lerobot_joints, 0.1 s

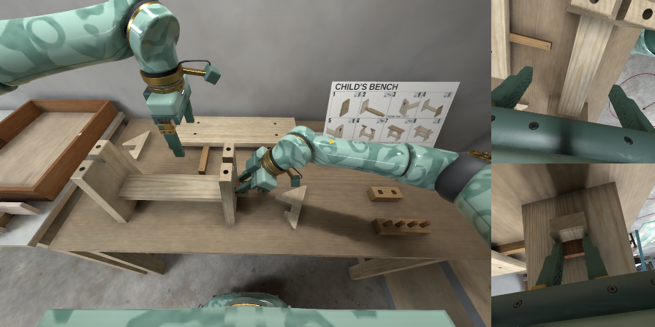R joints 75 33 -87 107 -116 57 -34, 435 15 874, 2 63 -78, -100 2 0, 27. L joints 108 36 -90 104 -120 115 -60, 474 145 1035, 0 0 -100, -100 1 0, 105. Torso joints 300. Base. Head 0 52. Camera 156 0 1328, 61 0 -79, 0 -100 0
{"right_j1.pos": 74.5, "right_j2.pos": 32.6, "right_j3.pos": -87.1, "right_j4.pos": 107.1, "right_j5.pos": -116.3, "right_j6.pos": 56.8, "right_j7.pos": -33.7, "right_grip.pos": 24, "left_j1.pos": 107.7, "left_j2.pos": 36.0, "left_j3.pos": -89.7, "left_j4.pos": 104.1, "left_j5.pos": -119.8, "left_j6.pos": 114.7, "left_j7.pos": -59.9, "left_grip.pos": 95, "t1.pos": 300.0, "forward.pos": 0.0, "left.pos": 0.0, "turn_left.pos": 0.0, "pan.pos": 0.1, "tilt.pos": 52.0}

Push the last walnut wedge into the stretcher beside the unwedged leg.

{"right_j1.pos": 74.3, "right_j2.pos": 32.4, "right_j3.pos": -87.3, "right_j4.pos": 107.0, "right_j5.pos": -116.5, "right_j6.pos": 56.6, "right_j7.pos": -33.6, "right_grip.pos": 42, "left_j1.pos": 107.7, "left_j2.pos": 36.0, "left_j3.pos": -89.7, "left_j4.pos": 104.1, "left_j5.pos": -119.8, "left_j6.pos": 114.7, "left_j7.pos": -60.0, "left_grip.pos": 95, "t1.pos": 299.8, "forward.pos": 0.0, "left.pos": 0.0, "turn_left.pos": 0.0, "pan.pos": 0.2, "tilt.pos": 52.0}
